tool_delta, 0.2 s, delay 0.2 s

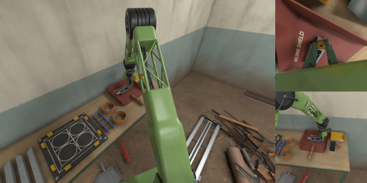R -71 677 904, 0 100 0, 99 0 -13, 25. Base. Camera 1523, 0 64 77, 100 0 0

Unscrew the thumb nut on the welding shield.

R500500500500500476515 B500500500
